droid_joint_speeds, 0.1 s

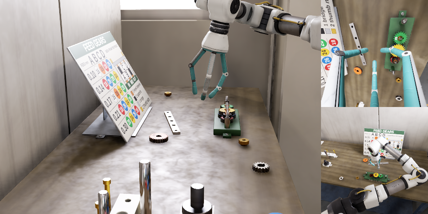R joints 86 108 -66 120 -91 96 85, 331 -513 994, 14 -15 -98, -28 94 -19, 44, tips 0 -29 199, 24 14 199, -24 15 199. Torso joints 297. Base. Camera 1200 429 1324, -57 -77 -28, -80 60 -1

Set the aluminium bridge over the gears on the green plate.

[0.04, -0.36, -0.25, -0.78, 0.00, -0.04, -1.85, 0.74, 0.000, 0.000, 0.000, 0.000, 0.000, 0.000, 0.000, 0.000, 0.000, 0.011, 0.000, 0.000, 0.00]
